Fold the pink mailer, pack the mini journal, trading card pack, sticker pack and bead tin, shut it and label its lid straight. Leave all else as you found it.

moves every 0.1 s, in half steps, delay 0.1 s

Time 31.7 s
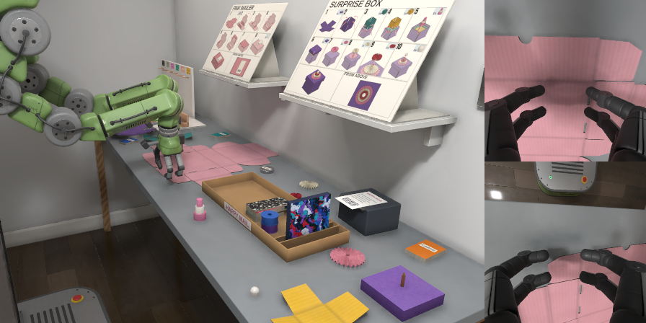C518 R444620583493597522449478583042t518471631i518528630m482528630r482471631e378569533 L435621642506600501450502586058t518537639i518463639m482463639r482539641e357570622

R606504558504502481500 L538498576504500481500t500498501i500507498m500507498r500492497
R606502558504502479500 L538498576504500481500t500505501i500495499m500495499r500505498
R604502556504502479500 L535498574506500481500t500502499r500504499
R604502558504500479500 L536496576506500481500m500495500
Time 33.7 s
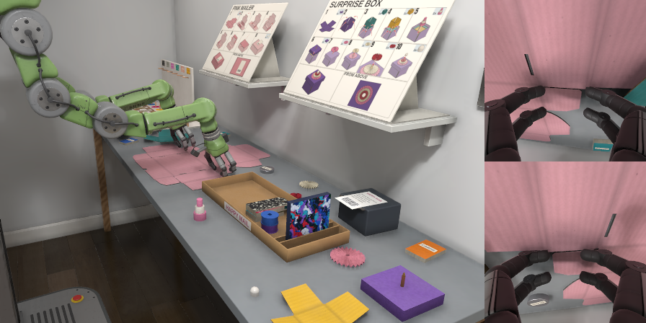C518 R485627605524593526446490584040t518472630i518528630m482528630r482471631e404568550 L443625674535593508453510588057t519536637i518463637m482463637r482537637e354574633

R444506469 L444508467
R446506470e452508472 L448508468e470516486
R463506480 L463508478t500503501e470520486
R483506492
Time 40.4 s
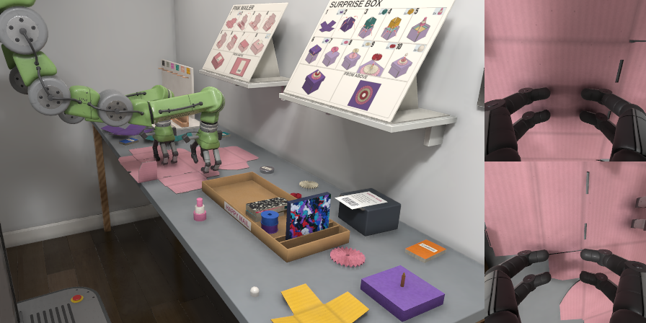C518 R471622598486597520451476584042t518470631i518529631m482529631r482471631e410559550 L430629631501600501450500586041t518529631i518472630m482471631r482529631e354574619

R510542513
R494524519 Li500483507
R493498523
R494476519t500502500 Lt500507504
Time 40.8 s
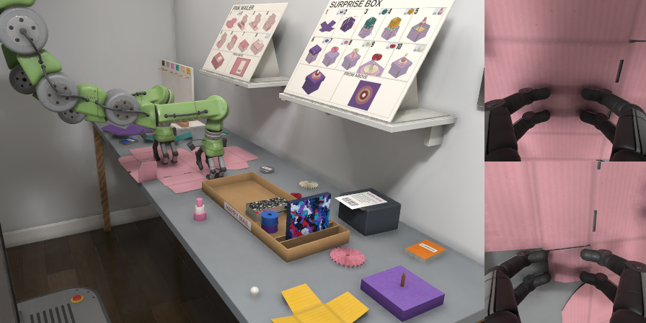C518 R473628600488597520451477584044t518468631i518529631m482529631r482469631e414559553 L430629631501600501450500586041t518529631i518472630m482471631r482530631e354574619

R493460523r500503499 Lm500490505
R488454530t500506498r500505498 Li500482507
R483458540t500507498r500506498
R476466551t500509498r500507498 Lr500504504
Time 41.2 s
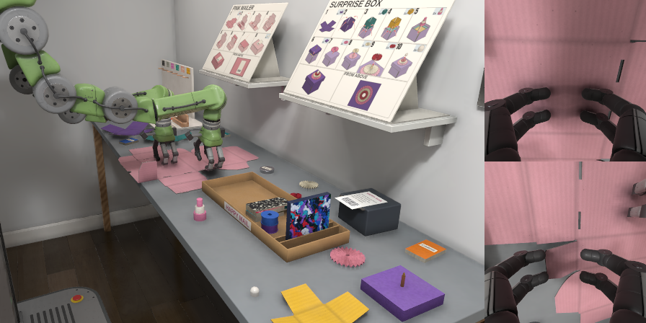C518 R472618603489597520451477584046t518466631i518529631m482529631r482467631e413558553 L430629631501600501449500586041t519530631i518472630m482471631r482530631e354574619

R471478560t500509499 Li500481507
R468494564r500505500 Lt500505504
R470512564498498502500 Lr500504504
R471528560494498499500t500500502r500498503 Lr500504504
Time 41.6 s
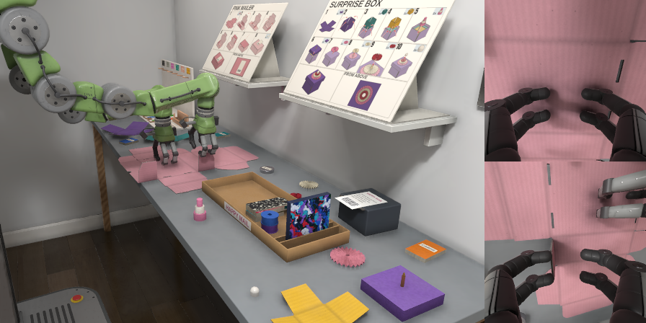C518 R465612614489597520451477584037t518476628i518529631m482529631r482476628e411556558 L430629631502600500449500586041t519529631i518471630m482471631r482530631e354574619

R476542551492500497500t500497503r500496504 Li500481507r500504504
R479554545494500499500t500496503r500494504
R485554538498500498500t500496502r500496501 Lm500491505
R486560532
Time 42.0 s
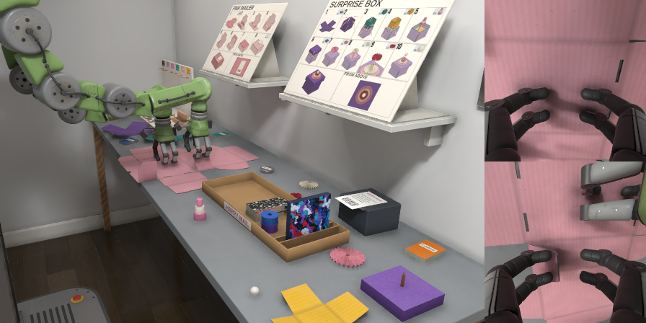C518 R460619624491598515450483585039t518474631i518529631m482529631r482473631e408557564 L430629631502600500449501586041t519528631i518471630m482470631r482529631e354574619

R491550523t500498500 Lt500507504
R499530512 Lm500492505
R510490497r500499500
R519454477500500502500t500499500 Lt500507503
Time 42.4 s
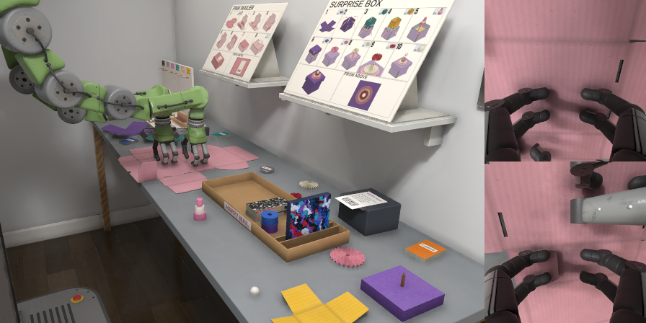C518 R458626627492599515450483585041t518472630i518529631m482529631r482471630e408558566 L430629631502600500449501586041t519529631i518471630m482470631r482529631e354574619

R531424460 Lm500492504
R538418445
R534436429r500501500
R519470409500500504500 Li500481506
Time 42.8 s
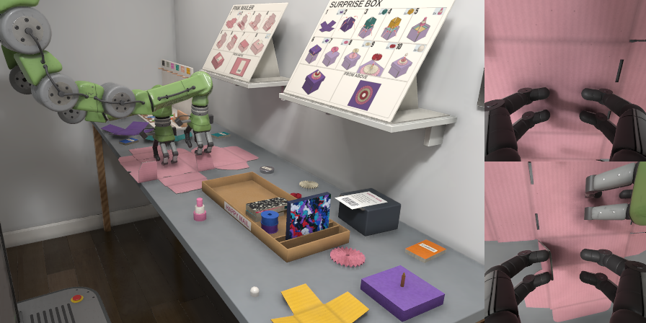C518 R463611618492598515450483585042t518471631i518529631m482529631r482470630e408556562 L430629631502600500450501586042t519529631i518471630m482470631r482529631e354574619

R505498397502500504500
R499508391502500504500 Lm500493504r500504503
R493516394502500504500 Lt499506503
R489526397503500506500
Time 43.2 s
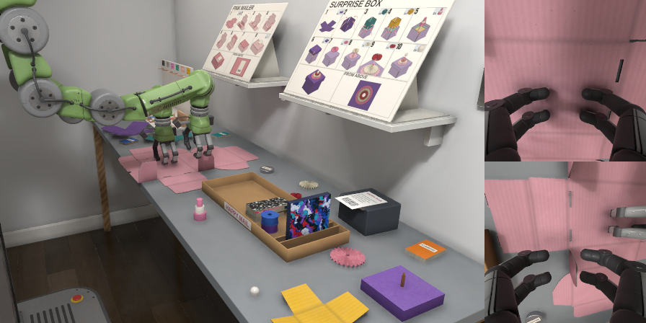C518 R463609596490598518451480585042t518471630i518529631m482529631r482471630e404559550 L430629631502600500450501586043t519529631i518471630m482470631r482529631e354574619

R486534399
R486538399500500504500
R484548405
R484562417500500502500 Lt500505504
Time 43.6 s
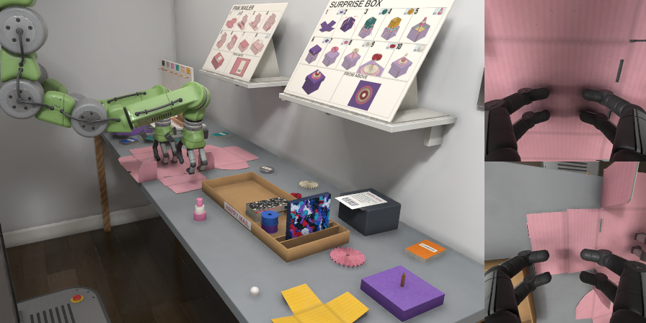C518 R459615575489597520451477584042t518471630i518529631m482529631r482471630e396564539 L430629631502600500449501586043t518530630i518471630m482470631r482529630e354574619

R487556441500498502500
R495532472
R503510496 Lt500504504m500494504
hold
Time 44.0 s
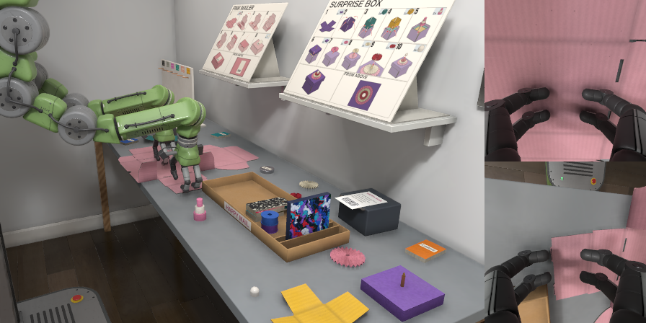C518 R456623564488597521451476583042t518471630i518529631m482529631r482471630e390568533 L430629631502600500450501586043t518530631i518471630m482470631r482529630e354574619

hold
Lt501504504i500482507
hold
R509506505
R511508505 Lt500503503
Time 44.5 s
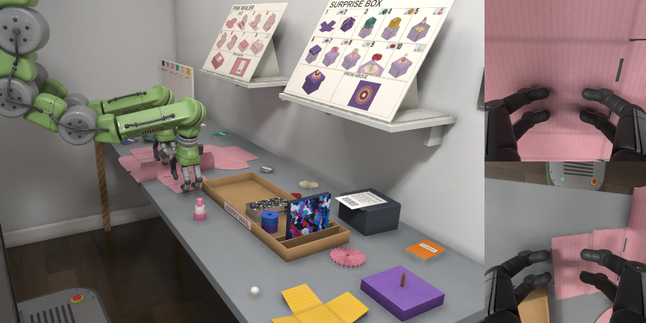C518 R457623564488597521451476584042t518471630i518529631m482529631r482471630e391568533 L430629631501600500450501587044t519530631i518470630m482470631r482530631e354574619

hold
R506504503
Lm500495503r500503503
Lt500502502m500496503
R504510503
R502526504500502500500
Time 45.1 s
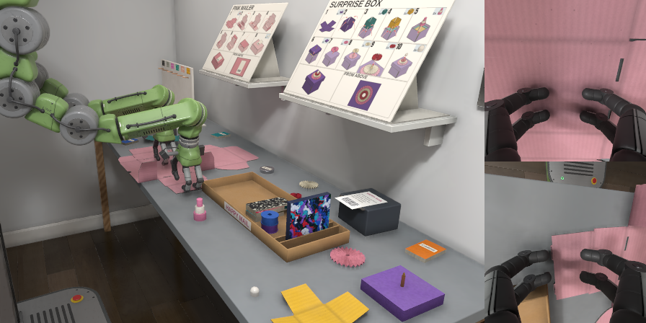C518 R457624565488597520451476584042t518471630i518529631m482529631r482471630e391568534 L430629631501600500450501587044t519530631i518470630m482470631r482530631e354574619

R501536506 Lt500501502i500483506r500502503
R496526515 Li500483507
R493504521 Li500484507m500497503
R492482519500500502500
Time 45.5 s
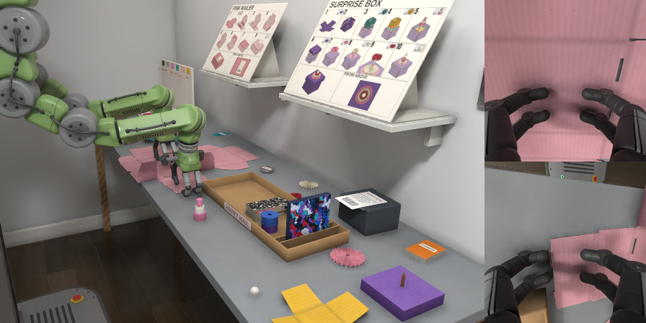C518 R457628566488597521451476584042t518470630i518529631m482529631r482471630e390570534 L430629631502600500450501587044t519530631i518470630m482470631r482530630e354574619

R494464519t500504500 Lt499500502
R493454523t500507499
R488456532t500509498 Lm500497503
R485462538t500511497 Lr500501503
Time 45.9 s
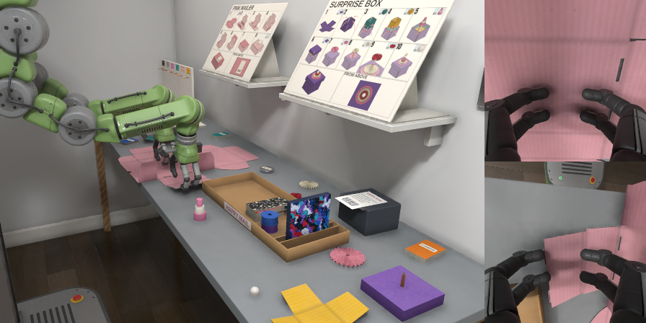C518 R455621568488597520451477584049t518464632i518529631m482529631r482471631e390568534 L430629631502600500450501587043t518530631i518470630m482470631r482530631e354574619

R483472538t500513497 Lt500500501m500498503
R490488529t500513497 Lt500499501i500484507
Rt500511499
Rt500507501
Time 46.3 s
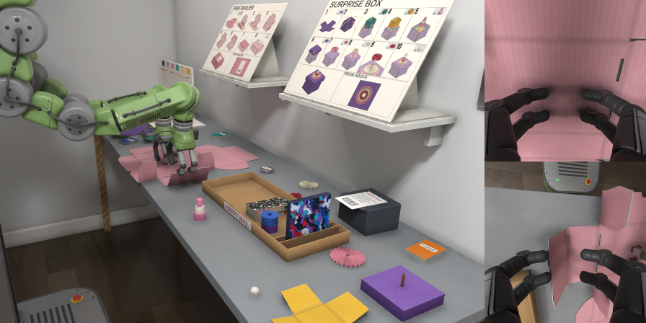C518 R452613573489597520451477584040t518472628i518529631m482529631r482471631e389565536 L430629631502600500450501587043t518530630i518470630m482470631r482530630e354574619

R501512508t500503502 Lr500501503
Rt500500504
Rt500497505 Lt501499501i500485507
Rt500495506 Lm500499502r500500503
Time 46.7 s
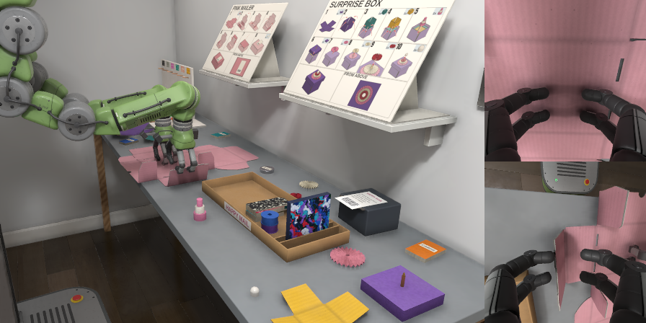C518 R452613573488597520451477584034t518479626i518529631m482529631r482471631e389565536 L430629631502600500450501587043t518529630i518470630m482470631r482530630e354574619

Rt500493506
Rt500493507
Rt500493506 Lm500500502
Rt500495506
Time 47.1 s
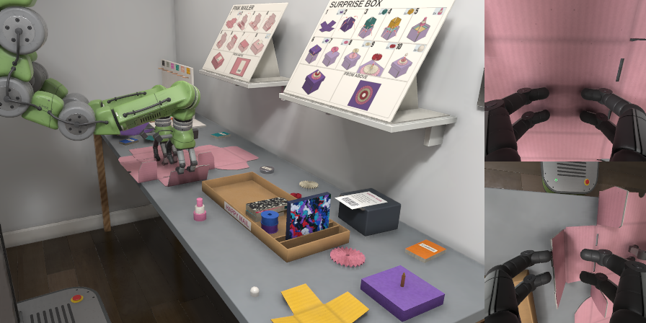C518 R452613573488597520451477584039t519474629i518529631m482529631r482471631e389565536 L430629631502600500450501587042t519529630i518470630m482470631r482530630e354574619

Rt500496505
Li500486507
Rt499501503 Lt499500501
Rt499504502 Lr500499503
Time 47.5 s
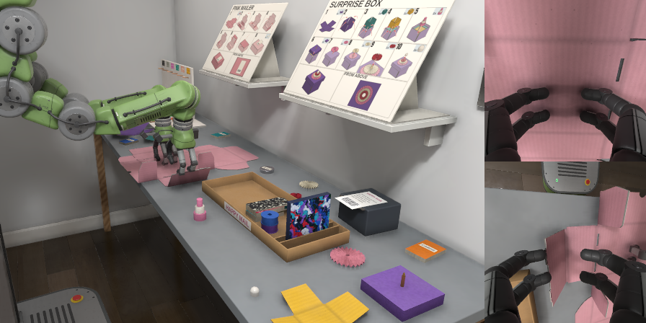C518 R452613573489597520451477584047t519466632i518529631m482529631r482471631e389565536 L430629631502600500450501587042t519529630i518470630m482470631r482530630e354574619

Rt499506501 Lm500501502
Rt500508501
R511526493t500509500
R528550462t500509500
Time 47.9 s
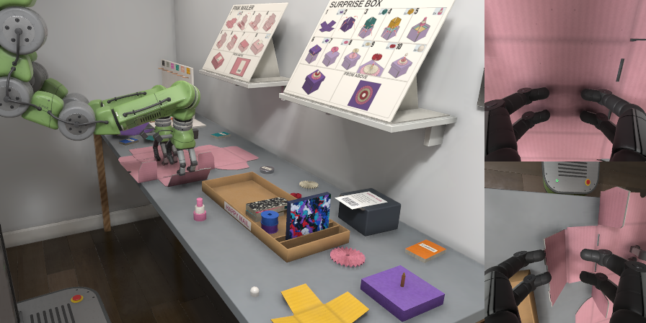C518 R452613573489597519451477584047t518465633i518529631m482529631r482471631e389565536 L430629631502600500450501587042t518528630i518470630m482470631r482530630e354574619

R533572454t500508500
R523580471t500506499
R506564499 Lr500498503
R491534523 Lt501501500i500486507
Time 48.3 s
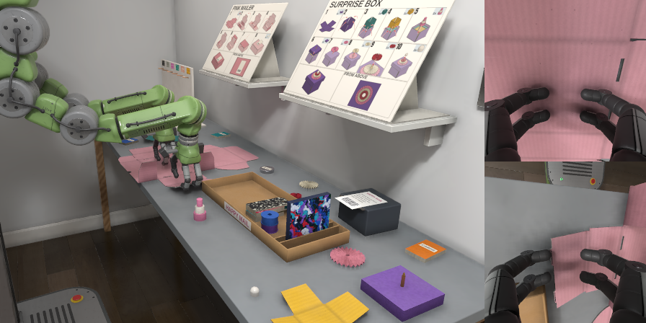C518 R457626565487597520451476584039t518473632i518529631m482529631r482471631e391570534 L430629631502600500450501587042t518528630i518470630m482470631r482530630e354574619

R481504541t500503498
R473490556 Lm500501501
R466476565t500512496 Lr500497503
R464458571t501522494 Lt500500501m500501502
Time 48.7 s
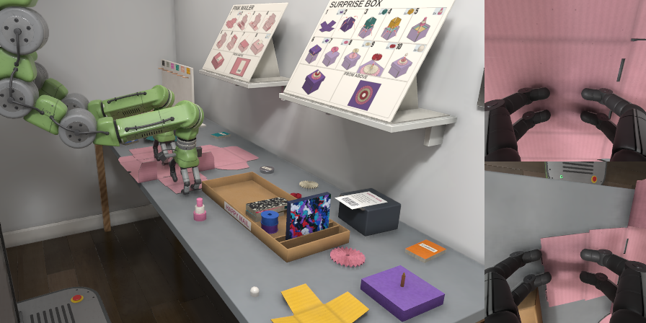C518 R455626569489597519451478584057t518456634i518529631m482529631r482471631e389570535 L430629631502600500450501587042t519529630i518471630m482471630r482531630e354574619

R463446573t501534491 Lm500500502r500495503
R464442571t500541489 Li500483508
R462450571t499544487 Lm500497502
R459466574t499542486 Li500482508m500496502
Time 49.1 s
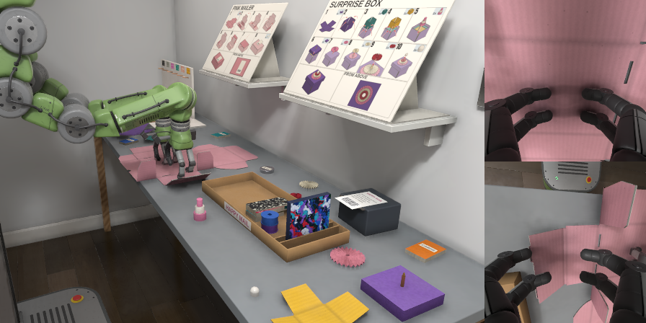C518 R450613579491598518451480585062t520451633i518529631m482529631r482471631e387566537 L430629631502600501450500586040t519529630i518473630m482474630r482530630e354574619

R470466566t500507498 Lt499500501i500482508
R471464562t500488507
R476472551t500483509 Lm500498503
R488482532t499487506 Lt500502502r500499504
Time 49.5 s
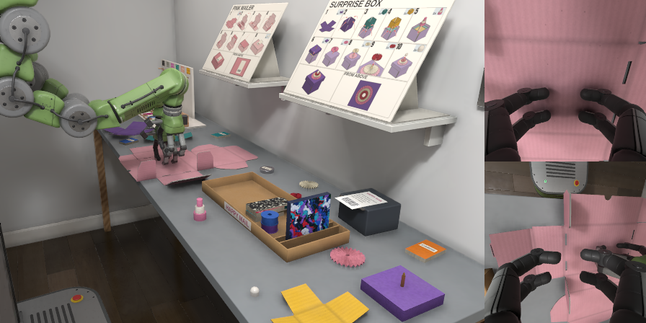C518 R441605593488597520451477584028t519484625i518529631m482529631r482471631e386565541 L430629632502600500449501586041t518527630i518471630m482471630r482528630e354574619

R508486497 Lm500497503
R527480460 Lt500503502r500500504
R541468439
R541454439
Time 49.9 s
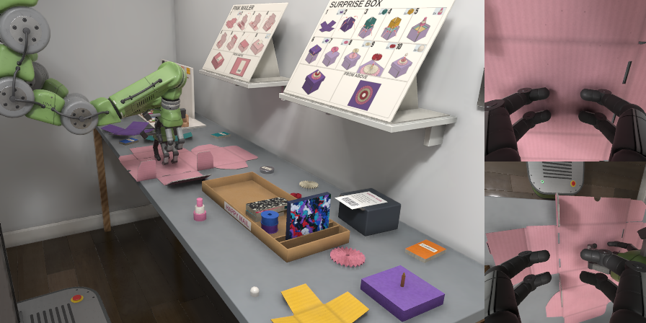C518 R441601593488597521451476584041t518472630i518529631m482529631r482471631e387562541 L430629632502600500450501586041t518528630i518471630m482472630r482528630e354574619

R531458456 Lr500500504
R518480480 Lt500503502m500496503r500501504
hold
Lm500495503
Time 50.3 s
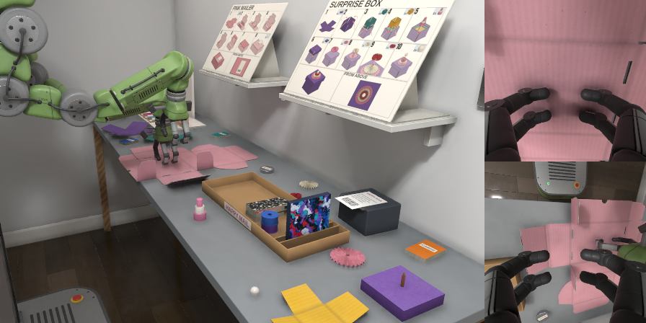C518 R446593584488597521451476584041t518471631i518529631m482529631r482471631e389556539 L430629632502600500450501586041t518528630i518471630m482472630r482528630e354574619

R504502501
R504502501 Lt501504503r500501504
Lm500494503
R512520486 Lr500502504
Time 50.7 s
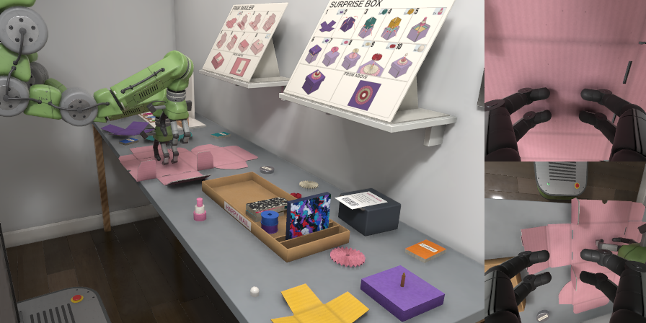C518 R446592584488597521451476584041t518471631i518529631m482529631r482471631e389556539 L430629632502600500450500586041t518528630i518471630m482472630r482528630e354574619

R527550458500502500500e498516486
R537574439
R537582437 Lm500493503
R532584448502502502500 Lt500504503
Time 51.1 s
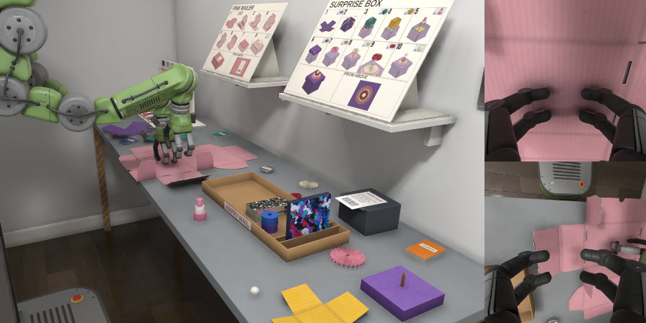C518 R451603575488597521452476584041t518471631i518529631m482529631r482471631e389559536 L430629632501600500450500586041t519529630i518471630m482472630r482528630e354574619

R526590463504502503500 Lr500503504
R517590478506502503500
R507584493506500503500 Lm500492503
R497564510504500501500 Lt499504503
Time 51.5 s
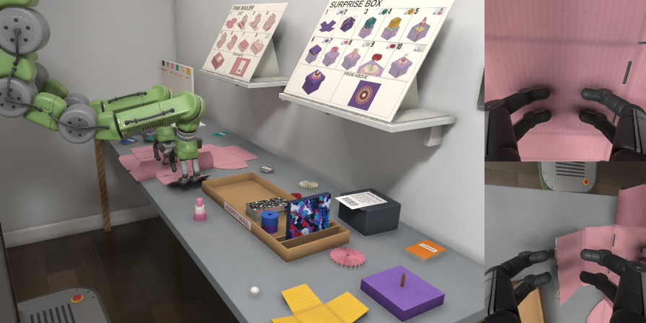C518 R455621567485596525454471584041t518471631i518529631m482529631r482471631e390567534 L430629631501600501450500586041t519529630i518471630m482472630r482529630e354574619

R488536532
R481512545496500497500 Lm500492503r500503504
R479502545493500495500 Li500482508
R483486540494500497500 Lt500504503r500504504
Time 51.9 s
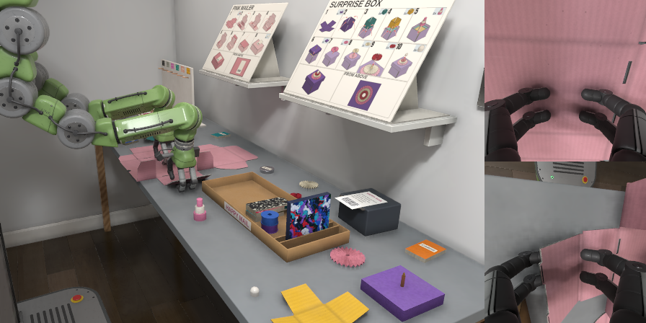C518 R451627574486596524453472584041t518471631i518529631m482529631r482471631e388571534 L430629631501600501449500586041t518529630i518471630m482471630r482529630e354574619

R485468538494500499500
R485454540496500499500
R485450540
R483450540t501500500 Lr500504504
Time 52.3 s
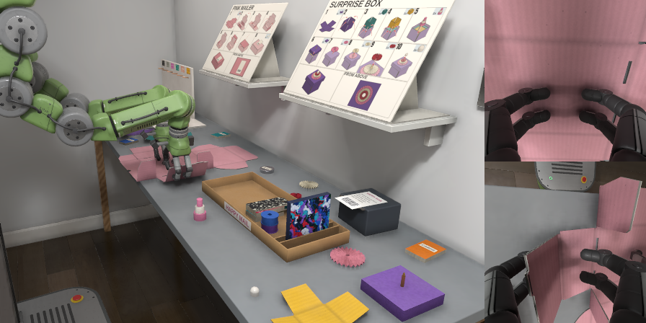C518 R447619581489597521453476585042t518471631i518529631m482529631r482471631e386569536 L430629631501600501450500586041t518529630i518472630m482471630r482529630e354574619

R483452540 Li500481507
R481456545
R480462549
R478468551t500502500
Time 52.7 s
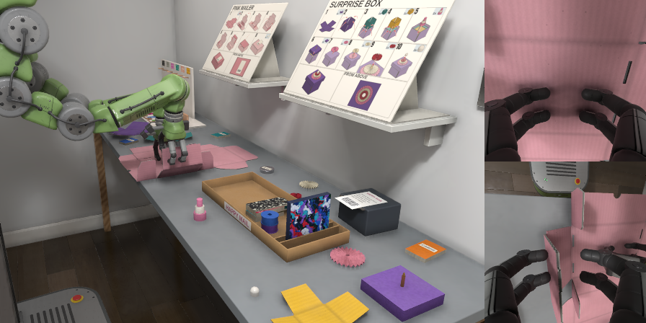C518 R443609589489597521453476585043t519470631i518529631m482529631r482470631e386566539 L430629631501600501450500586041t518529630i518472630m482471630r482529630e354574619

R477474555 Lm500493504r500505504
R482480547 Lt501503503
R491486527t500502499 Li500480507
R507488493t499502499
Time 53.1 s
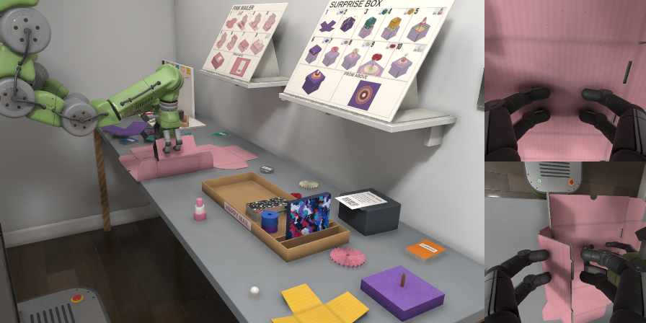C518 R437603599489597521452476585042t519471631i518529631m482529631r482471631e386564542 L430629631501600500450500586041t518529630i518472630m482471630r482529630e354574619

R527482458e502478486 Le492512497
R539468439 Lt500503503
R541452439
R531458454
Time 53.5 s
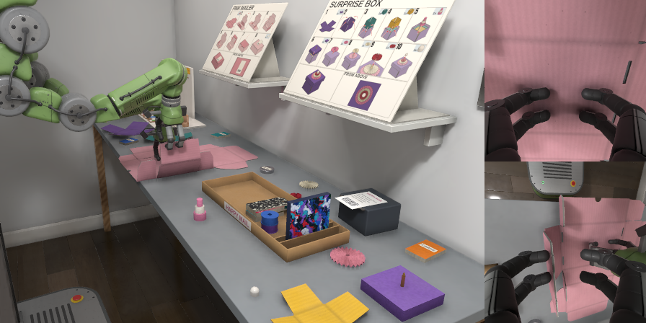C518 R442597590488597521453476585041t518472630i518529631m482529631r482471631e386560540 L430629631501600501450500586042t519529630i518471630m482471630r482529630e354574619

R518480480t500499500 Lr500506504
R508498497
Li500480507
hold
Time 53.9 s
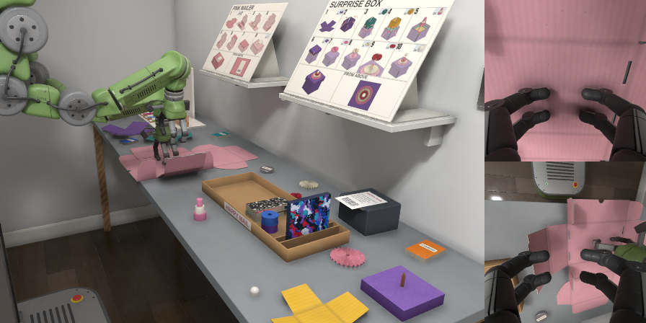C518 R444592586488597521453476585041t518471630i518529631m482529631r482471631e388556539 L430629631501600500450500586042t519529630i518471630m482471630r482529630e354574619

R511508525 L491526495t499502503
R522514564 L491490495
R526522594498500500500 L494472517496500500500
R516528601494500497500 L499468557489500493500t500499499i500488503m500500499r500501500
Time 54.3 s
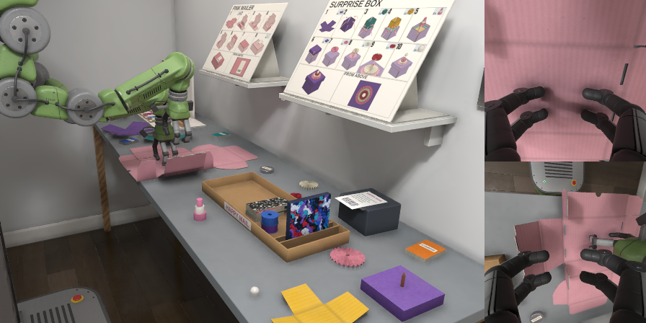C518 R447595594488597521453476585042t518471630i518529631m482529631r482471631e391557542 L429627631500600499450500586056t518531633i518458636m482465634r482533634e354574619

R504534600489500493500 L497474589483502490500t501498498i500510497m500505498r500496498
R494540597487500490500 L492480598480502488500i500517495m500506497r500495497
R493550590486500488500 L496484595480502488500t500499498i500516494r500496497
R497564575487500490500 L503490586480500488500t499500500i500509496
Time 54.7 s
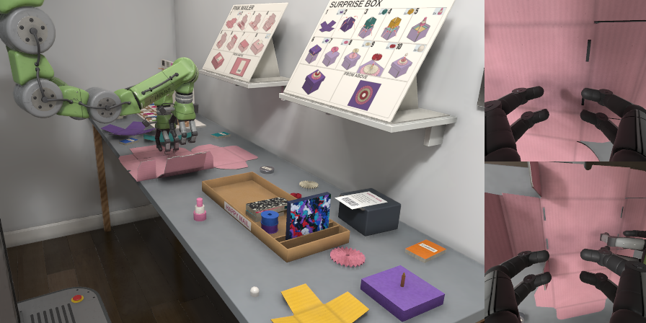C518 R449602614491599512451486586042t518471630i518529631m482529631r482471631e398558555 L429622648507599487451515586048t519529631i518465633m482469632r482530632e354572626

R503578556487500490500 L513496571485500492500t500500501
R509592537489500491500 L524504549t500500501
R510588515491500493500 L532508532t500500499
R513570494495502495500 L537512522
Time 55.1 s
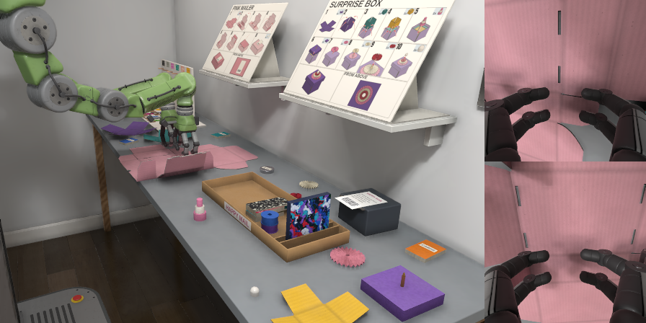C518 R450619625497600502451497587042t518471630i518529631m482529631r482471631e400560566 L433622662511597478452525584043t518529632i518470631m482470631r482529630e358568636

R515544478497502494500 L528508513t500500499
R518522466500500496500 L513502504502500498500
R517510462
R519506457
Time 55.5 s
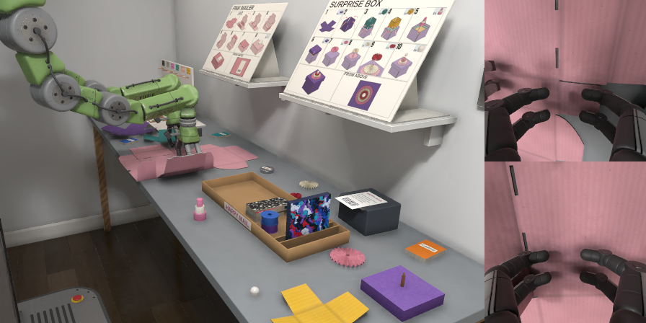C518 R454627621500600499451500587042t518471630i518529631m482529631r482471631e400563565 L438624665511597479452524585042t518529631i518471631m482470631r482529630e363565640

R497502462
R460500467r500499500
R434500472e451520464 Le502500502
R432504474
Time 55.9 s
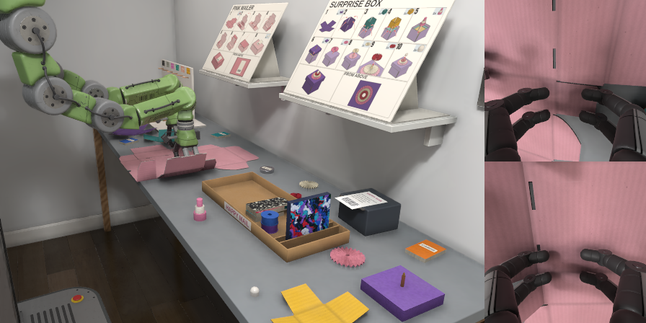C518 R450628614500600500451500587042t518471630i518529631m482529631r482471630e397566559 L438624665512597479452524585042t518529631i518471631m482470631r482529630e363565640

R449514482 L498498498
R473528491
R492530497
hold
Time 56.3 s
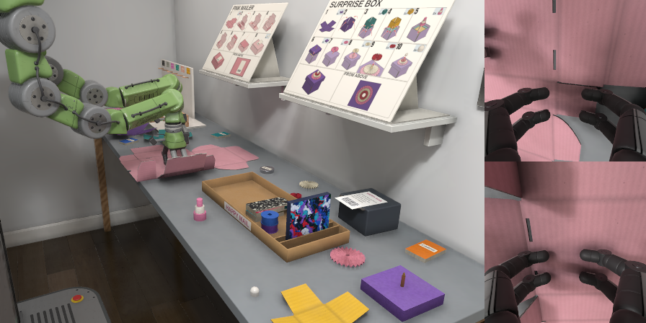C518 R442629611501600501451500587041t518471629i518528629m482528629r482470629e390570554 L437624664512597479452524585042t518529631i518471631m482470631r482529630e363565640

Ri500502502
Rt501500502m500502502r500501502
Rt501501502
Ri500503503m500503503
Rt500500503r500502503
Ri500504504 L504500500
Rm500504503
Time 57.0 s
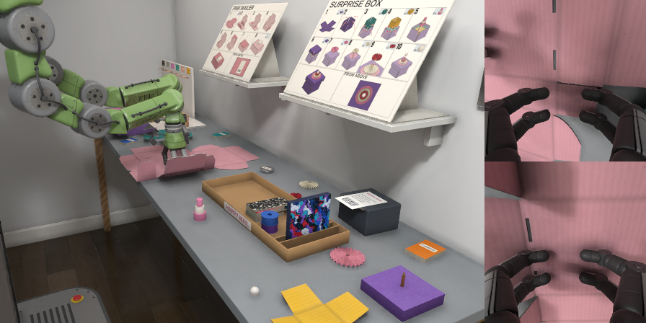C518 R442629611501600500451500587040t519471629i518528629m482528629r482470629e390569554 L437624664512597479452524585042t518529631i518471631m482470631r482529630e363565640

Rr500501503
Rt500499503i500504504m500504503
hold
R496526497r500501503 L499502504502500502500
R496510497t500498503i500505504m500504503 L494504513507500505500
